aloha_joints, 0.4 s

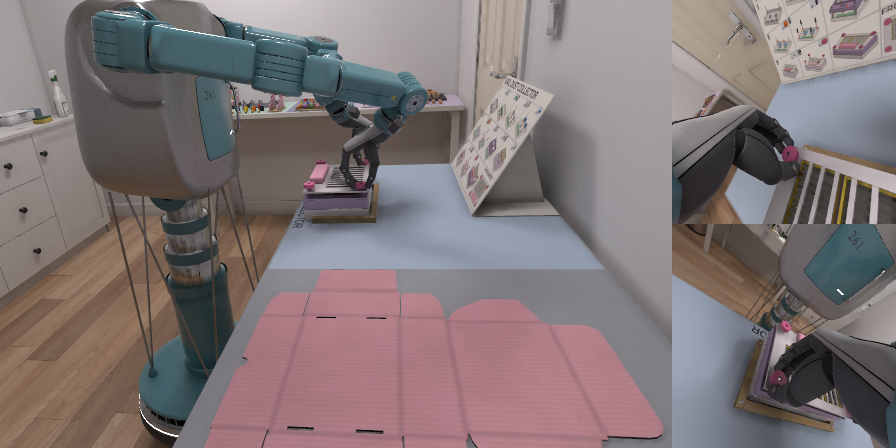R joints 87 9 -99 46 120 -97 -126, 489 -98 90, 0 0 -100, -95 30 0, 20, tips 15 30 124, 24 64 125, 6 65 125. L joints 85 16 -100 98 51 -105 136, 485 99 91, 0 -1 -100, -61 -79 1, 22, tips 15 -29 124, 24 -66 125, 7 -66 125. Torso joints 300. Base. Camera 564 -1113 418, -13 91 -39, 99 11 -6
[1.484, 0.276, -1.751, 1.714, 0.886, -1.839, 2.381, 0.22, 0.015, -0.029, 0.124, 0.024, -0.066, 0.125, 0.007, -0.066, 0.125, 1.514, 0.157, -1.727, 0.809, 2.086, -1.688, -2.206, 0.20, 0.015, 0.030, 0.124, 0.024, 0.064, 0.125, 0.006, 0.065, 0.125, 0.300, 0.000, 0.000, 0.000]

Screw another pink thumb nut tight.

[1.514, 0.328, -1.794, 1.803, 0.827, -1.747, 2.257, 0.02, 0.018, -0.051, 0.116, 0.023, -0.055, 0.122, 0.006, -0.053, 0.120, 1.521, 0.237, -1.729, 0.910, 2.141, -1.574, -2.032, 0.03, 0.017, 0.048, 0.118, 0.023, 0.057, 0.123, 0.006, 0.058, 0.122, 0.299, 0.000, 0.000, 0.000]
